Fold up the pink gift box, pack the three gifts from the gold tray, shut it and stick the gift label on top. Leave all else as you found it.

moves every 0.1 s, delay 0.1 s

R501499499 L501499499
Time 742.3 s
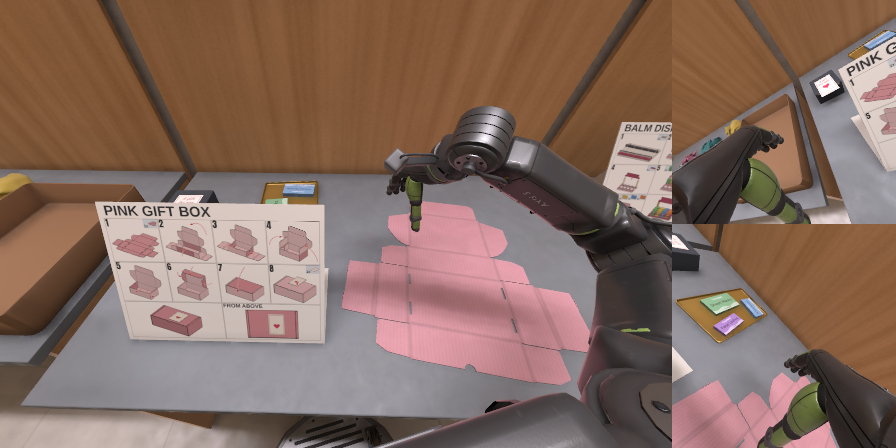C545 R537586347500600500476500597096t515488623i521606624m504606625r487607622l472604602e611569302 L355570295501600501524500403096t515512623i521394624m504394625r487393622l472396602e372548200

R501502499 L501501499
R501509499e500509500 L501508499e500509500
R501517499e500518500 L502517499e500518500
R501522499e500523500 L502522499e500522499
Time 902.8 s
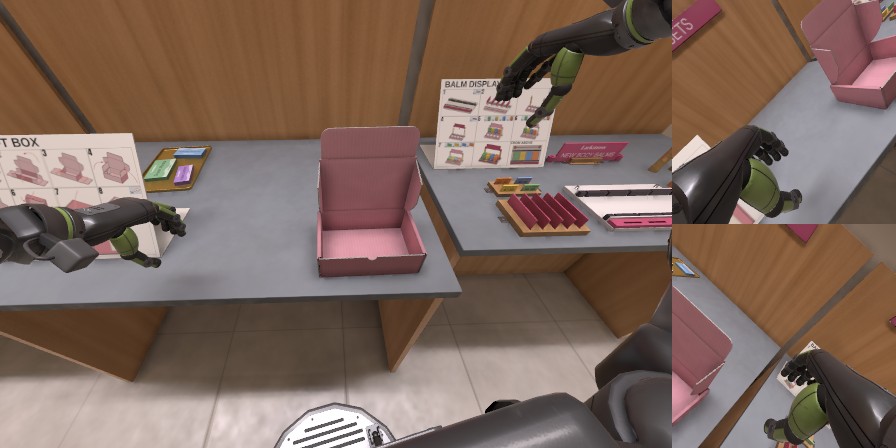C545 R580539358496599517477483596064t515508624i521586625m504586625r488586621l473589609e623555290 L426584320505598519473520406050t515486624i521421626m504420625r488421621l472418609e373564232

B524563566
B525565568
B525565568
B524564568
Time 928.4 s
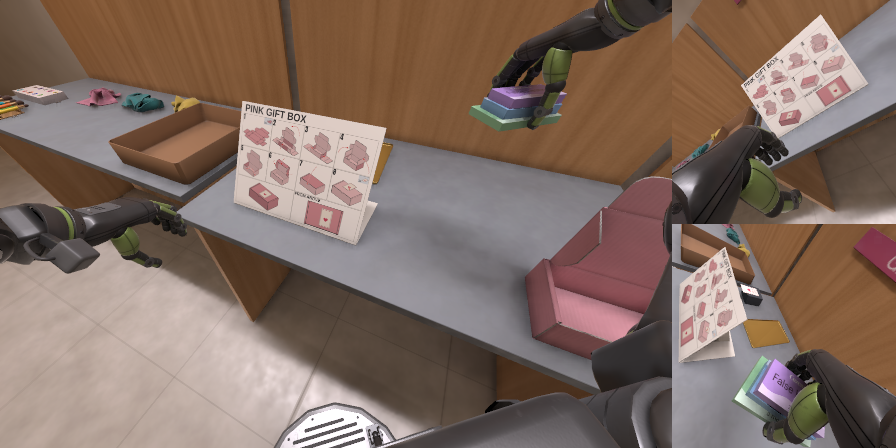C545 R578541358501600500468500595069t515504625i521589625m504589625r488589622l472584609e611550300 L426584320505598520473520406050t515486624i521421626m504420625r488421621l472418609e367564228

B476441436
B474438433
B473438433
B473437432
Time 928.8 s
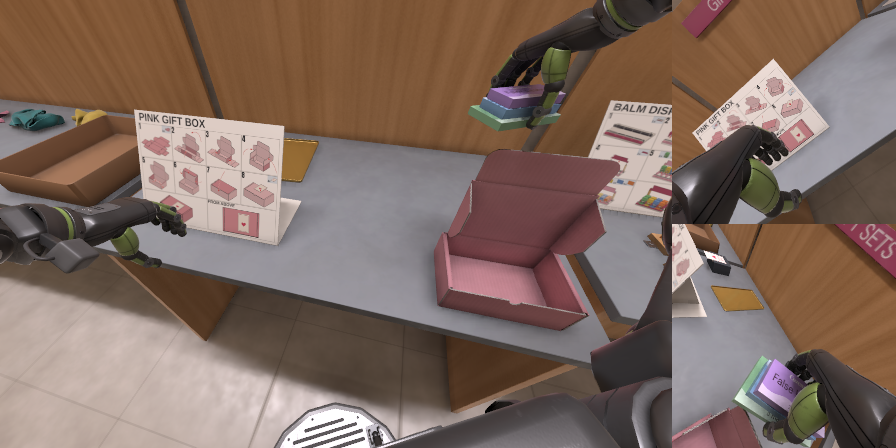C546 R578541358500600500468500595069t515504625i521589625m504589625r488589622l472584609e610550300 L426584320505598519473520406050t515486624i521421626m504420625r488421621l472418609e366564226

B473437432
B474439434
B476443438
B478447442
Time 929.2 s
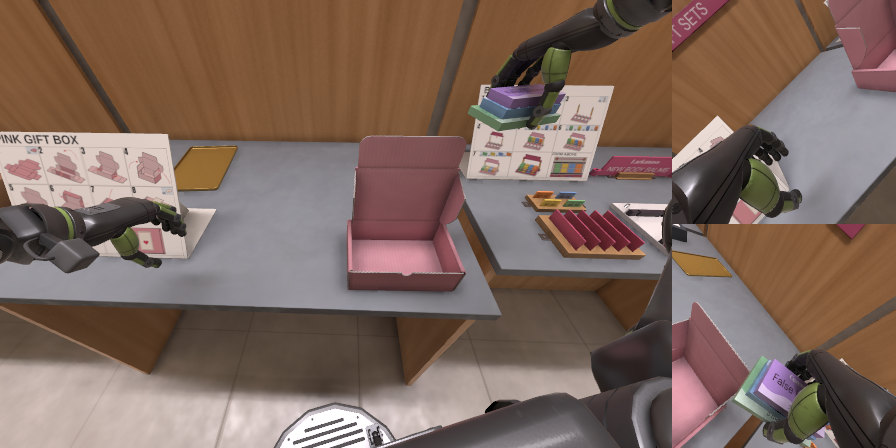C545 R578541358500600500468500595069t515504625i521589625m504589625r488589622l472584609e610550300 L426584320505598519473520406050t515486624i521421626m504420625r488421621l472418609e366564227

B480452448
B483457454
Rt501516499m500495499r500498500 B486463460
B489471468
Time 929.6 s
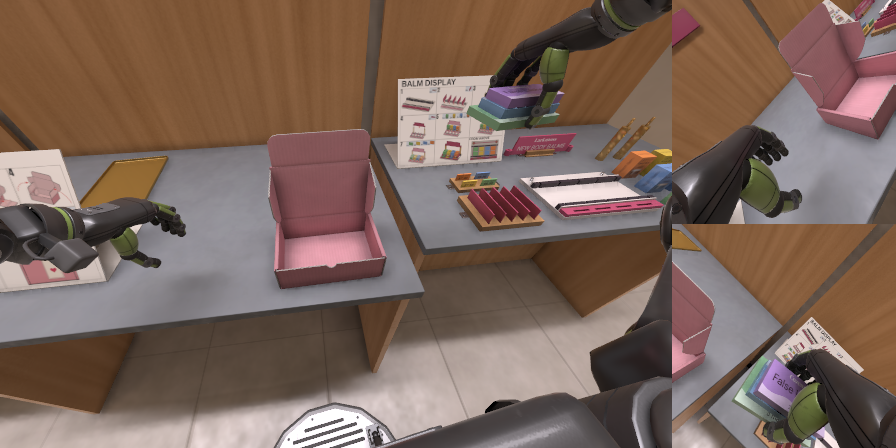C545 R577541359500600500468500595069t515504624i521589625m504589625r488589622l472584609e612550300 L425584320505598519473520406050t515486624i521421626m504420625r488421621l472418609e367564229

B491478477
B495486486
hold
hold
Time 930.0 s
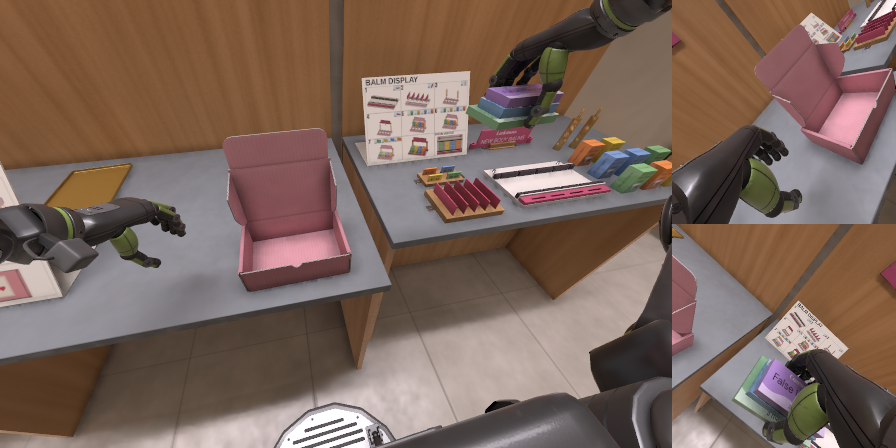C545 R577541359500600500468500595069t516504624i521589625m504589625r488589622l472584609e614550299 L425584320505598520473520406050t515486624i521421626m504420625r488421621l472418609e369564230

hold
hold
hold
hold
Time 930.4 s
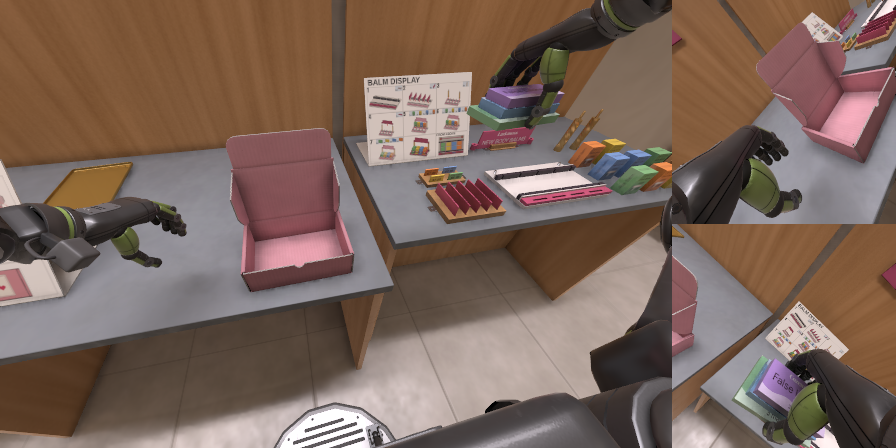C545 R578541359501600500468500595069t516504624i521589625m504589625r488589622l472584609e616550298 L426584320505598519473520406050t515486624i521421626m504420625r488421621l472418609e371564231

hold
hold
hold
R488510497
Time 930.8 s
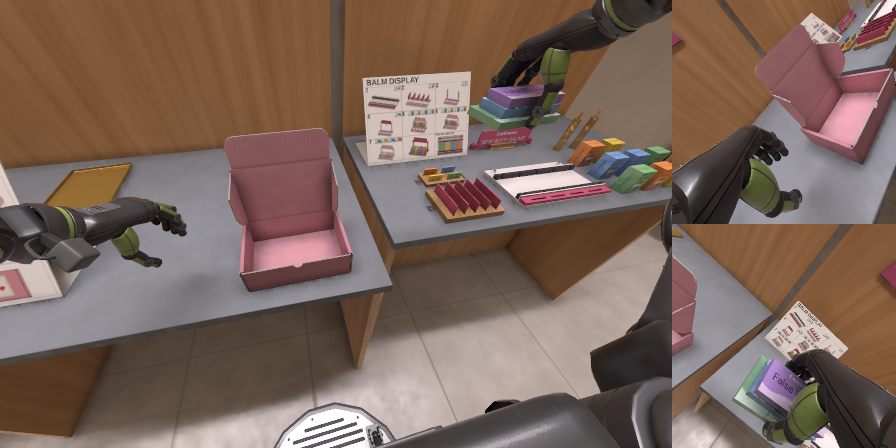C545 R578541359500600500468500595069t516504624i521589625m504589625r488589622l472584609e616550298 L426584320505598519473520406050t515486624i521421626m504420625r488421621l472418609e370564231

R478523496500501500500
R471532495
R467535495500501500500
R466536495
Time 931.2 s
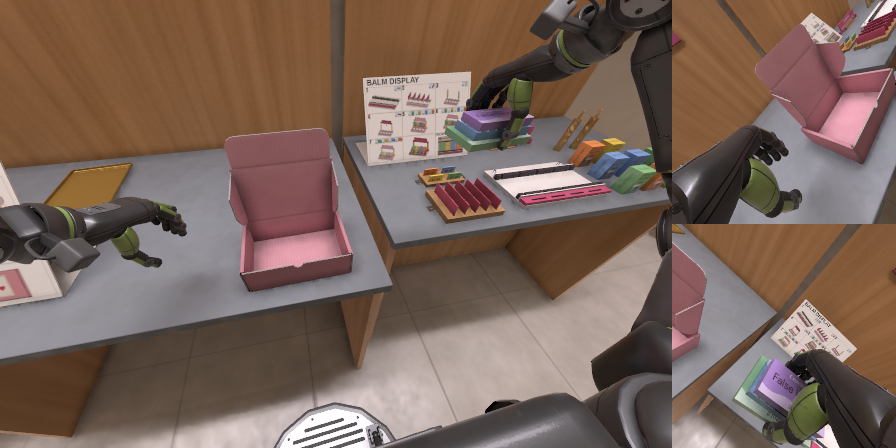C545 R565556357501600500470500595069t516504624i521589625m504589625r488589622l472584609e617555297 L426584320505598519473520406050t515486624i521421626m504420625r488421621l472418609e370564231

R466535495500501501500
R466535494500501501500
R465534492500501500500
R464532490500501500500
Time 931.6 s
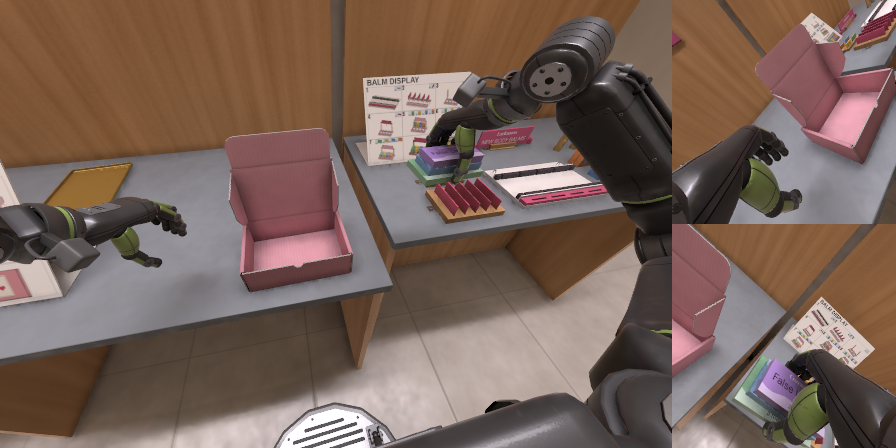C545 R550572354501600500471500596069t516504624i521589625m504589625r488589622l472584609e615561298 L426584320505598519473520406050t515486624i521421626m504420625r488421621l472418609e370564231

R463530487500502500500
R462525482
R461520478500502500500
R461514473e477507520
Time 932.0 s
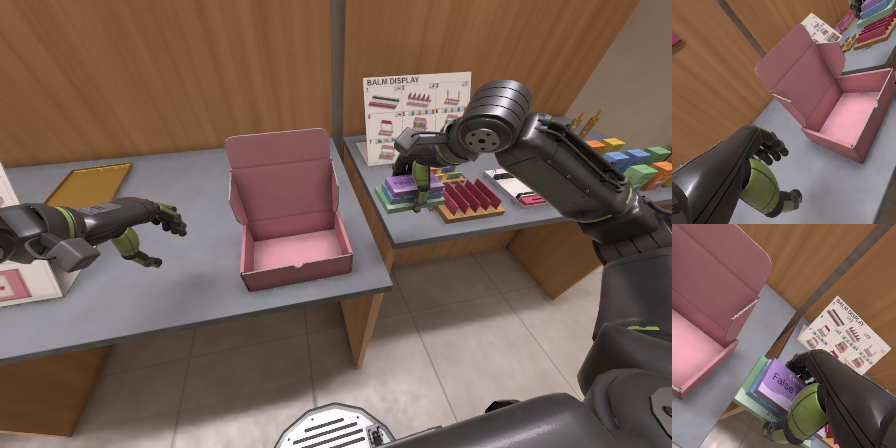C545 R533583346501600500474500597069t516504624i521589625m504589625r488589622l472584609e608567305 L426584320505598519473520406050t515486624i521421626m504420625r488421621l472418609e370564231

R462507469499502501500e472502522
R463502467e473492522
R462501468500501500500e471480523
R459503474500501500500e465473524
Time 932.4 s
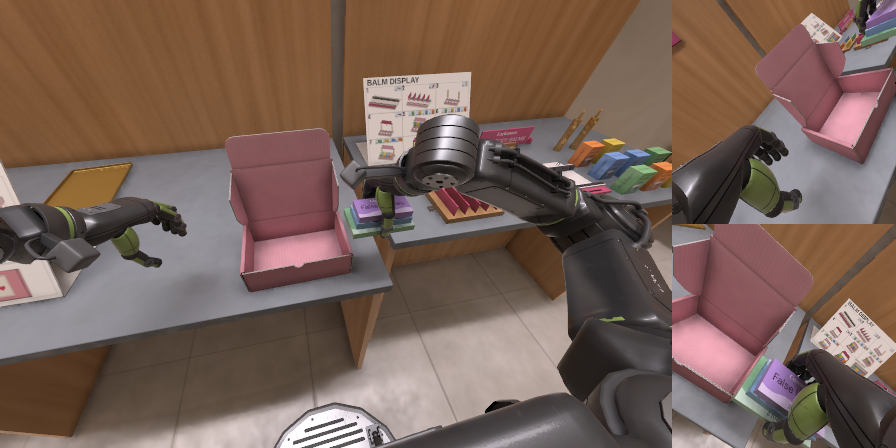C545 R519585334500600500476500597069t516504624i521589625m504589625r488589622l472584609e596564314 L426585320505598519473520406050t515486624i521421626m504420625r488421621l472418609e370564231

R455506480499501500500e458472524
R454508487499501500500e456473521
R453510492e457475517
R455513499e458488513
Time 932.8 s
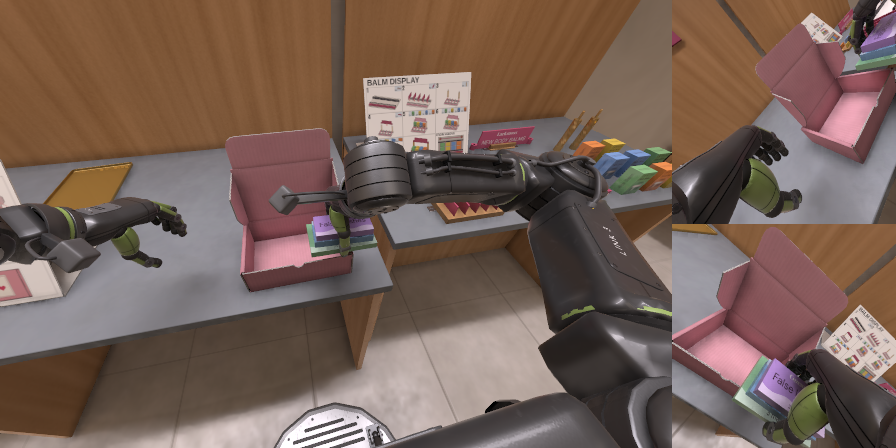C545 R496590328501600500477500597069t516504624i521589625m504589625r488589622l472584609e578553323 L426585320505598519473520406050t515486624i521421626m504420625r488421621l472418609e371564231

R459515507e460501509
R468520520t500515500i501491500m500495500r499498500e472509506
R477523531
R484528533
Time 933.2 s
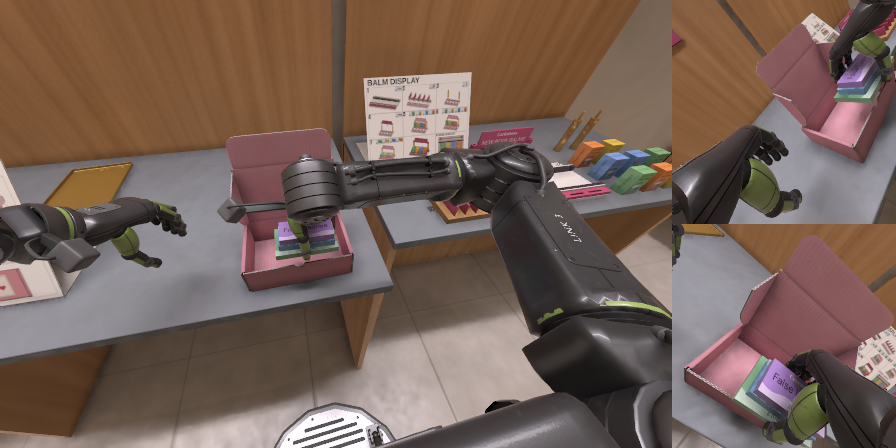C545 R482599338501600500477501597069t516504624i522588625m504589625r487589622l472584609e565554326 L426584320505598520473520406050t515486624i521421626m504420625r488421621l472418609e371564231

R488532529
R494538517
R499540506
R501535500
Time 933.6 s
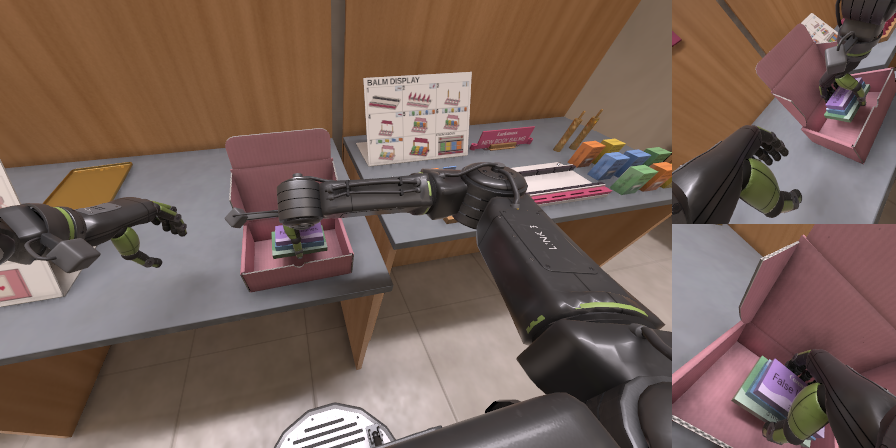C545 R479616344501600500477501597069t516504624i522588625m504589625r487589622l472584609e562564325 L426584320505598520473520406050t515486624i521421626m504420625r488421621l472418609e371564230

R502526500
R502519500
R502514499
R501507499
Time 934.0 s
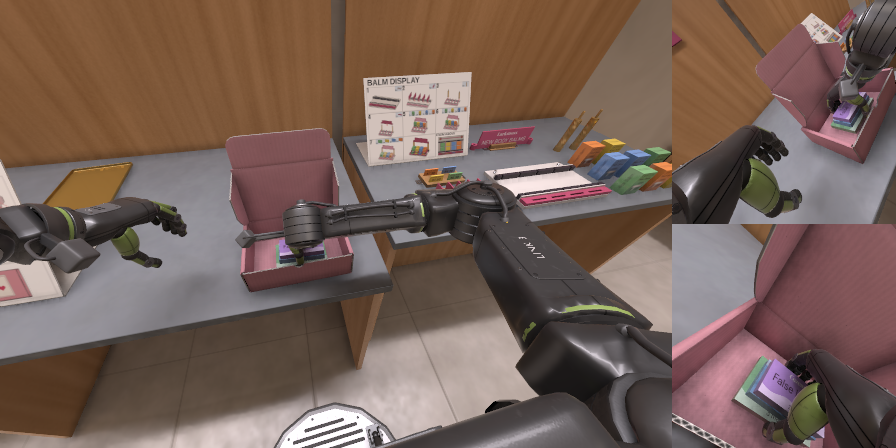C545 R479624344500600500477500597069t516504624i522588625m504588625r487589622l472584609e562570325 L426584320505598520473520406050t515486624i521421626m504420625r488421621l472418609e371564230

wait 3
Rt500508500i500496500m500498500
R501500499t500501500i500501500m500500501r500501500
Rt500498500i500502500m500502500r500502500l500502500
Rt500496500i500504500m500505500r500505500l500505500
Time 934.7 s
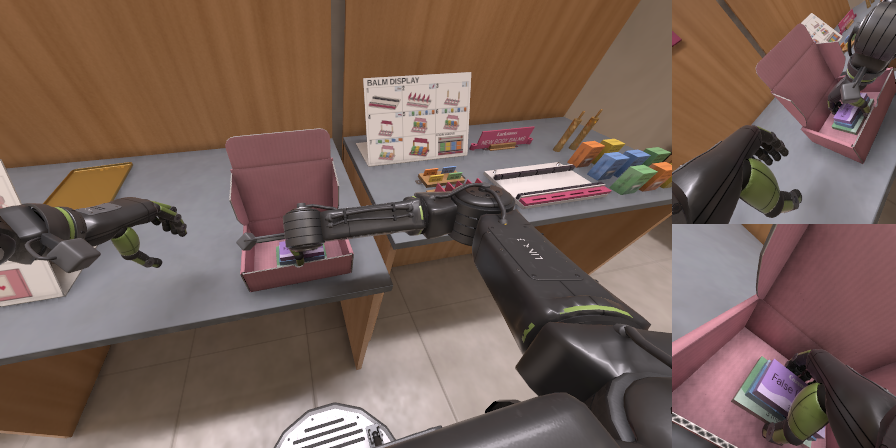C545 R479624344500600500477500597073t515501624i522590625m504589625r487590622l472586609e562570325 L426584320505598519473520406050t515486624i521421626m504420625r488421621l472418609e371564231

Rt500495500i500507500m500507500r500506500l500508498
Ri500505500m500508500l501507498
Rt500499500m500507500l500506498
R502497500i499500500m500506500r501501500 L502499499500501500500t500506500i500494500m500494500r500494500l500494500
